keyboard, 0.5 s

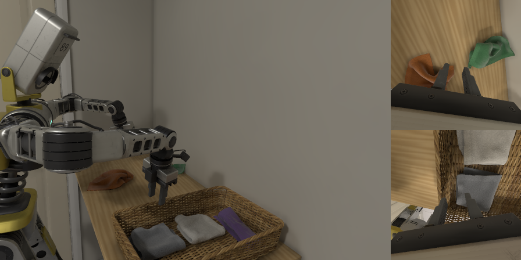R -108 384 765, -11 97 20, 73 22 -65, 40. L -336 372 1305, 22 96 19, 97 -22 -6, 30. Base. Camera 532, 1 21 98, 100 -4 0

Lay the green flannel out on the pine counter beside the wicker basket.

R> d3 r20 w17 i9 q13 L> d26 f8 s24 i4 q16 l6 x3
